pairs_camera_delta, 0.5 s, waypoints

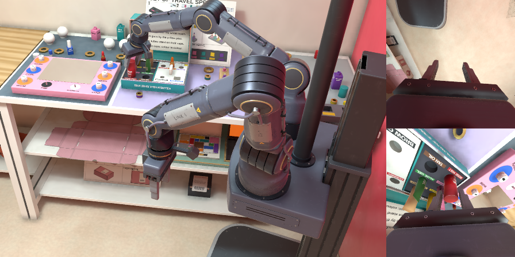R -259 -275 1768, -30 53 79, -77 36 -53, 41. L -89 158 1144, -5 79 61, -35 56 -75, 60. Base. Camera 1749, 5 -79 -61

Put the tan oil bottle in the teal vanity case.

R: position x=+11 y=-39 z=-27 rotation rx=+0.0 ry=+0.8 rz=-0.2 | L: position x=+0 y=+0 z=+0 | base forward=+0 left=+0 turn_left=+0.0
